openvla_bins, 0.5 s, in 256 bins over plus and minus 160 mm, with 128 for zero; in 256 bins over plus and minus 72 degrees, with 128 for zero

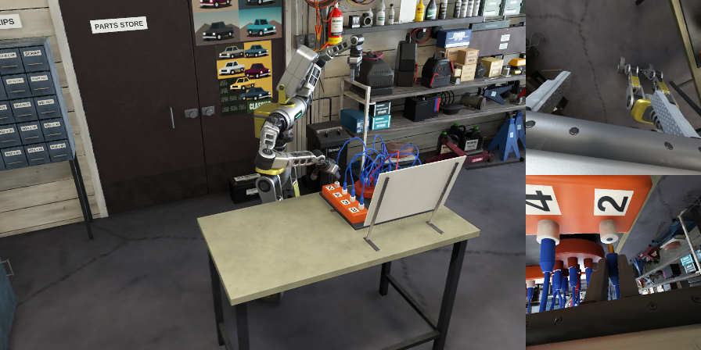R 383 3 2218, 56 43 70, -64 -31 70, 14. L 533 -570 2475, 4 89 45, -42 42 -80, 110. Base. Camera 1151, -4 -89 -45

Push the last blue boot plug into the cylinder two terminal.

129 133 130 129 128 128 0 128 128 128 128 128 128 255 128 128 128
